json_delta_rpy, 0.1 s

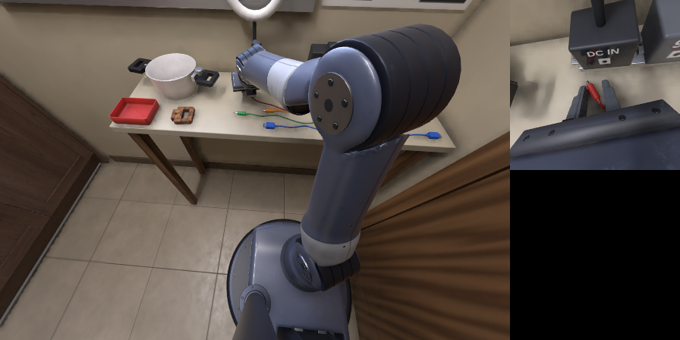R 595 234 820, 65 15 -74, 22 -98 0, 27. Base. Camera 8 160 1228, 51 4 -86, 8 -100 0

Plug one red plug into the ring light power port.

{"arm": {"position": {"x": -0.6, "y": 0.3, "z": -0.4}, "rotation": {"roll": -0.1, "pitch": -0.4, "yaw": 3.0}}}
